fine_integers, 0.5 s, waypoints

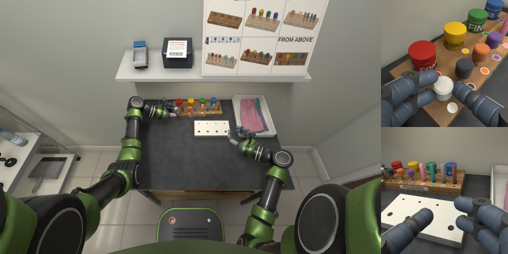R 501 -214 126, 89 32 -31, 34 -94 0, 22, tips 0 -21 146, 12 19 147, -12 19 147. L 690 88 63, 60 -59 -54, -73 -68 -6, 15, tips 0 16 145, 12 -15 146, -12 -17 146. Base. Head 0 57. Camera 103 0 787, 54 0 -84, 0 -100 0
50090,-21439,12565,-23532,-4106,-17081,2241,0,-2068,14604,1152,1867,14659,-1151,1899,14676,68991,8799,6312,22717,-10280,12868,1489,0,1590,14523,1152,-1535,14646,-1151,-1684,14643,0,0,0,-8,9998

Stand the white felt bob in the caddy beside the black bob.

50089,-21451,12562,-23529,-4102,-17082,2277,0,-2077,14600,1151,1879,14654,-1152,1911,14671,68981,8797,6313,22719,-10278,12860,2196,0,1990,14567,1152,-1920,14690,-1152,-2137,14671,-10,7,2,-12,9996
